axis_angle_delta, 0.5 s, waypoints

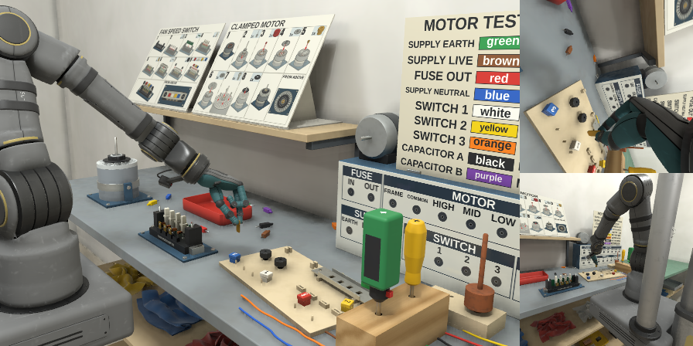R 430 -39 120, 4 -49 -87, 98 -14 12, 0, tips 12 34 104, 14 44 105, 5 37 57. Base. Camera -135 -810 442, 61 76 -23, 78 -63 0

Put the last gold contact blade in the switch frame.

position: -2.7 13.6 -0.1; rotation: -0.07 -0.97 0.24 7.7; thumb: 0.1 0.5 -0.2; index: 0.1 -0.5 -0.2; middle: 0.0 0.0 -0.1
base: 0.0 0.0 0.0
